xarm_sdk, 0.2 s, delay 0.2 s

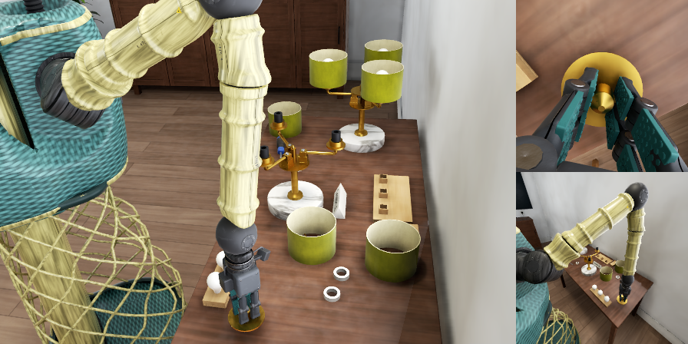R 273 -634 66, 0 1 -100, 2 -100 -1, 21. Base. Camera 0 -1370 937, 35 77 -53, 89 -46 -7
arm.set_servo_cartesian([273.3, -634.0, 66.2, -179.6, 0.0, 1.0])
arm.set_gripper_position(158)
base.move(0.0, 0.0, 0.0)

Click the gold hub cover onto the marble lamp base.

arm.set_servo_cartesian([294.5, -611.7, 87.7, -179.9, 0.1, 0.1])
arm.set_gripper_position(68)
base.move(0.1, 0.0, 0.0)
